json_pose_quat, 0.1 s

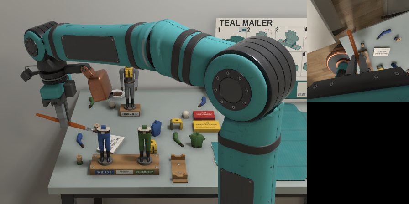R 609 78 150, -10 -7 -99, 68 -73 -1, 10. Base. Camera -282 534 718, 67 -58 -46, -65 -76 0
{"arm": {"position": [0.609, 0.078, 0.150], "rotation": [0.015, 0.929, 0.365, -0.057], "gripper": 0.010}, "base": [0.000, 0.000, 0.000]}

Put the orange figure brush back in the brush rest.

{"arm": {"position": [0.633, 0.047, 0.150], "rotation": [0.011, 0.980, 0.191, -0.060], "gripper": 0.000}}
